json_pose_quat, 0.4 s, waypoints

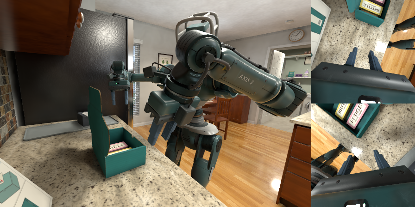R 420 -200 1112, 9 26 -96, 70 -70 -12, 62. L 548 282 1121, 0 -42 -91, -100 -1 1, 34. Base. Camera 763 521 1266, -63 -75 -19, -77 64 3
{"right": {"position": [0.420, -0.200, 1.112], "rotation": [0.103, -0.917, -0.374, -0.090], "gripper": 0.062}, "left": {"position": [0.548, 0.282, 1.121], "rotation": [0.153, 0.694, -0.687, 0.150], "gripper": 0.034}, "base": [0.000, 0.000, 0.000]}

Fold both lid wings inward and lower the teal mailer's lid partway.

{"right": {"rotation": [0.103, -0.917, -0.374, -0.089]}, "left": {"rotation": [0.153, 0.695, -0.687, 0.151]}, "base": [-0.001, 0.016, -0.090]}
